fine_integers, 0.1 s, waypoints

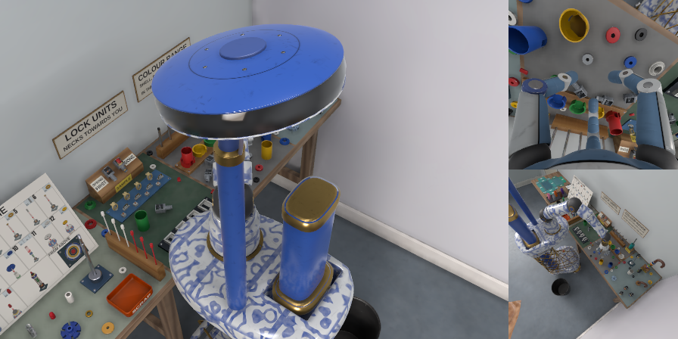R 357 -451 116, 1 0 -100, 10 99 0, 53, tips 0 -34 146, 30 17 146, -30 18 146. Base. Camera -475 653 1376, 40 -56 -72, -81 -58 0
35658,-45102,11572,1576,31291,-8,5274,0,-3416,14611,2960,1667,14596,-3021,1763,14638,0,0,0

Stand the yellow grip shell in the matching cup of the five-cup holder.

30325,-50256,10090,-34,31383,25,5285,0,-3426,14609,2941,1649,14588,-3000,1761,14630,19,-31,6
